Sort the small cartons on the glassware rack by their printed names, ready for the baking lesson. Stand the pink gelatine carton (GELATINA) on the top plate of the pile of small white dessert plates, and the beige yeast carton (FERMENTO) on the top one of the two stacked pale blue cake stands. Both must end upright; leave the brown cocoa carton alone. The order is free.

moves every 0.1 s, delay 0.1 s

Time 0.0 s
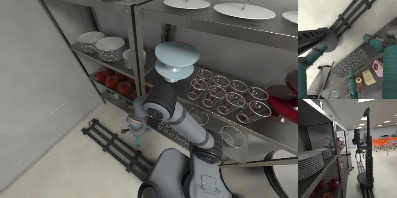C554 R483686303500600500416500555128e509561293

hold
R500502500
R500508500e500508500
R500516500e500516500
R500523500e499522500
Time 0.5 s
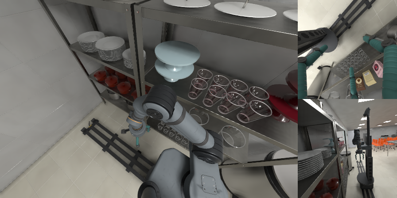C554 R483687303500600500416500555128e509560293

R500526500e498524500
R500526500e498525501
R500520500e501520500
R500515500e501515499
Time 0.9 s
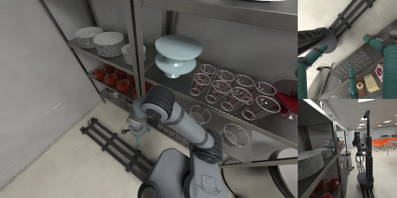C554 R483689303500600500416500555128e508561293

R500517500e500518500
R500521500e500520500
R500520500e500520499
R500515500e504518498
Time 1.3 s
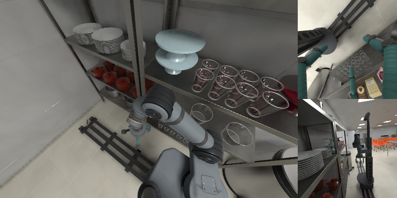C554 R483688303500600500416500555128e508561293

R500508500
hold
hold
hold
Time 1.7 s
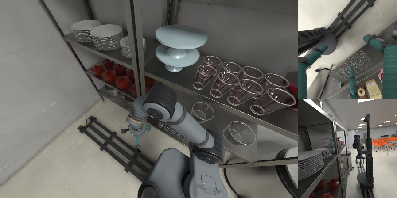C554 R483686303499600500416500555128e509561293

R500501500
hold
B500495500
B500482500
B500466500
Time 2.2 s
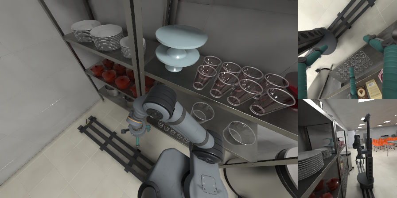C554 R483687303500600500416500555128e510561292

B500455500
B501453500
B501459501
B500473501
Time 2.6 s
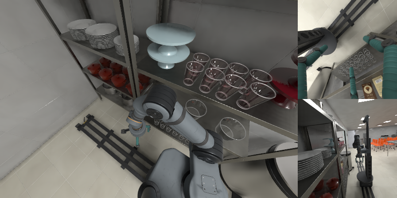C554 R483687304500600500416500555128e509561293

B500489500
hold
hold
hold
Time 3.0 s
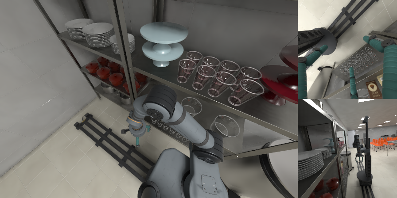C554 R483687303499600500416499555128e509561293

hold
hold
hold
R500500501500499499500
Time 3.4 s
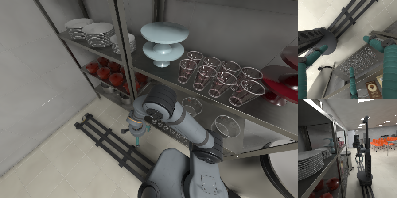C554 R483687303499600500416500555128e509561293

R504501505498495495500
R507502510496490490500
R508504513495487487500
R508503513496487487500
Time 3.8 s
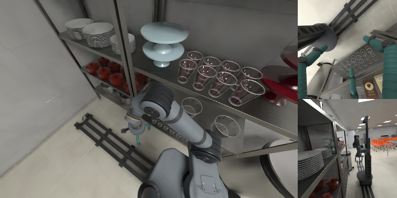C554 R484687306507600497413508548128e506563296

R509503512496487487500
R509503512496487488500
R509503513496488488500
R509502513497488487500
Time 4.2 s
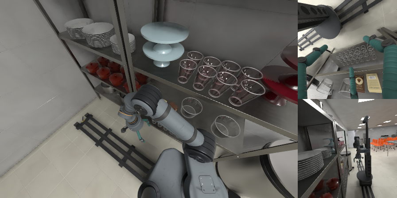C554 R488688311527596493408528528128e498569301

R508502513497487487500
R508502513496487487500
R508503513496487487500
R508503513496487488495
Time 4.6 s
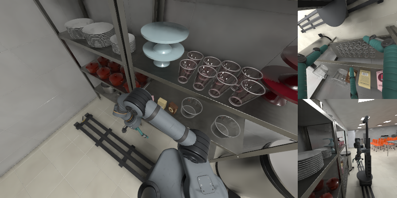C554 R492689317546589494412546509128e489577304

R508502513496487488500
R509502513497487487493
R508502513497487487500
R508502514496487488497
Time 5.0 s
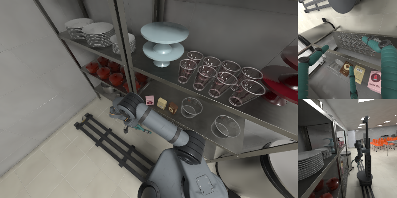C554 R496690322562578500422562489120e481586305

R508502514496487488500
R508502513496487487497
R507502513496487487500
R507502514496487487497
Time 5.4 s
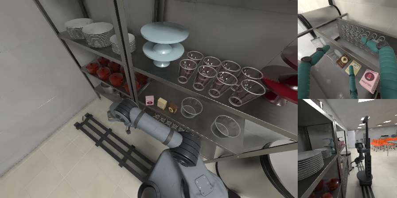C554 R499691328575565508439574470115e475596305

R508501514496487488500
R507502513496487488497
R507502513496487487500
R507502514496486487500
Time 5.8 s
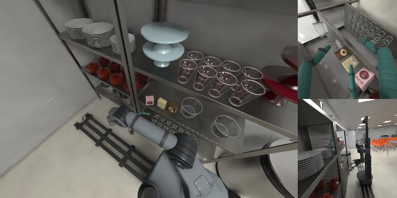C554 R503692334584551519461581455109e470606303

R507502515496486488500
R507502514496487488500
R507502514496487488500
R507502515496487487497
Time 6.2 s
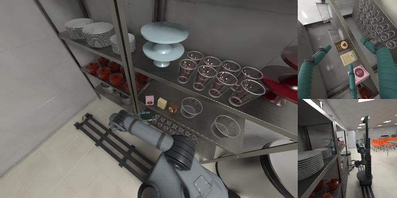C554 R506693341587536534487582445109e468616301

R507502515496487487500
R508502515496487488500
R508502515496487488500
R507502516496487488500
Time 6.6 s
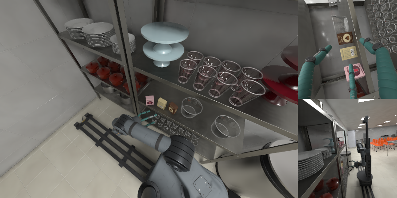C554 R509693347584522549514578440106e469624299

R507502516495487488500
R507502515495487488500
R508502516496487488500
R508502517496487487500
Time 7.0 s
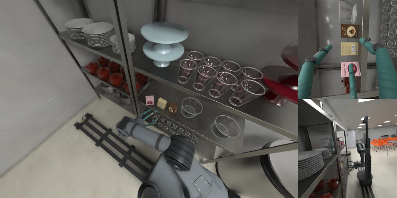C554 R512694354576511563540569440106e471630299

R510503520496487487500
R513503523496488488500
R515502525496490491500
R516501525498493494500
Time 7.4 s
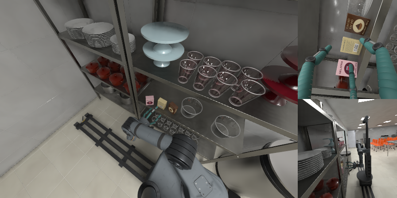C554 R517695363564502577563555446106e477636302

R515501522499496497500
R513501517499498498500
R507500509
hold
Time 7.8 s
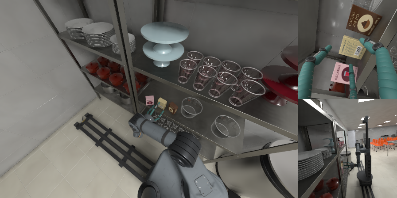C554 R523696373559500581570550449106e485637309

hold
hold
hold
R505500507501501500500
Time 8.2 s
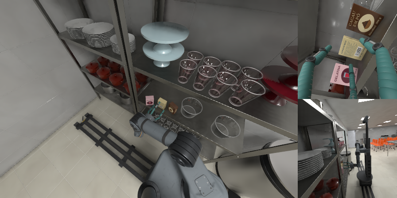C554 R524696373559500581570550449106e486637310

R509500513
R511501515500501501500
R509501514
R509500512
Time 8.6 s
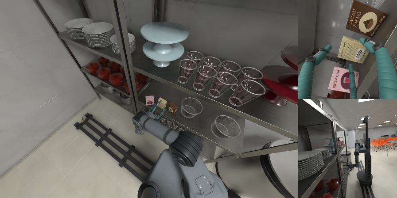C554 R527696379560500580569550448106e489638313

R507500509
R504500505
hold
R500500500
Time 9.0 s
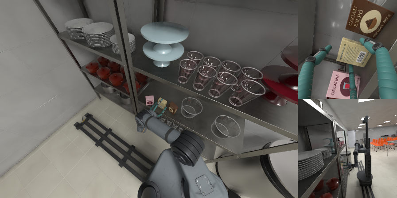C554 R530696382560500580569550448106e493638316

hold
R500500500500500500484
hold
hold
hold
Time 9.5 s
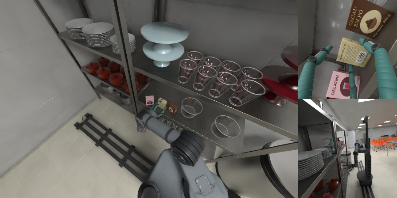C554 R530696382560500580569550448099e493638316

hold
hold
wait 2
R499490499
R498479498
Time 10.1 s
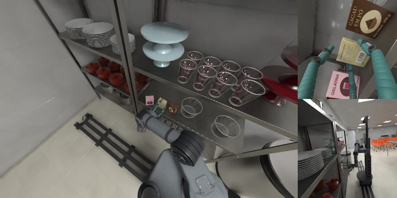C554 R530696382560500580569550448092e493638316

R496469495
R494463492
R491458488
R489455485501500499500
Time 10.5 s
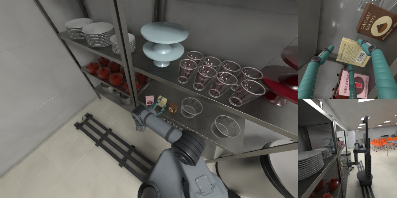C554 R528684380559501581569550449092e488624317

R485453483501499499500
R483453482
R482454481501500499500
R481454482501499499500
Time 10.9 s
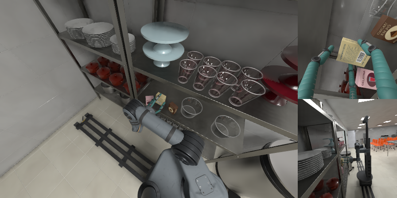C554 R522664373558501582570550450092e481604312

R480454483e488459478
R480454484502499500500e491460478
R480453486e496460478
R482452489501500499500
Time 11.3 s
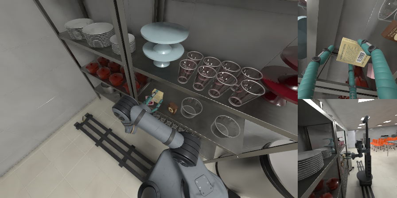C554 R513644365556501583571550451092e476585302

R484451492501500499500
R486450494501499499500
R487449497
R489449499
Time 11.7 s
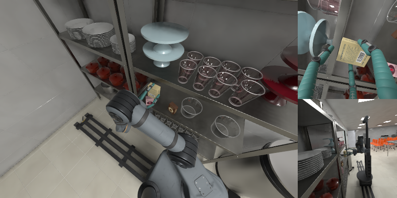C554 R506623361555501583572550452092e481565292

R490448502
R492448503
R493448504
R493449505
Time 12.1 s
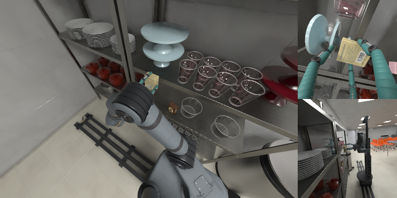C554 R502600361555502584572550452092e492551285

R493448507
R493448507502500499500
R494448507
R494448507
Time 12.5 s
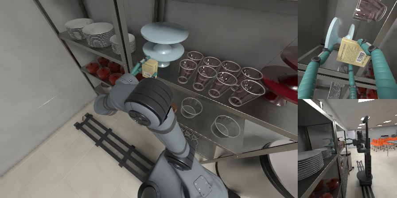C554 R499577364555501583572550452092e502543280

R494449507
R494449507
R494452506
R495456506
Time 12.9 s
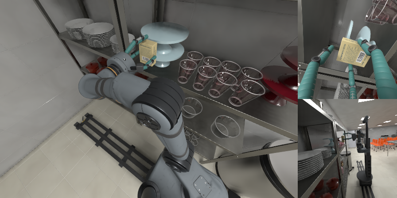C554 R497555367555501583572550452092e506540277

R495461505
R496465505
R496470504
R497475503
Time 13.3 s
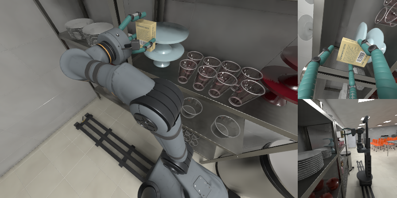C554 R495537369555501584572550452092e504540277

R498485502
hold
hold
R500500500501500499500
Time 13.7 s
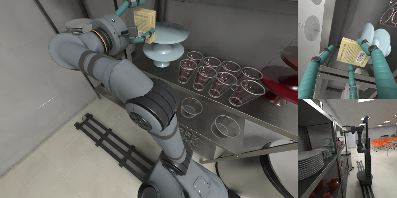C554 R494531370555501584572550452092e502541277

hold
hold
R507500509
R514501520
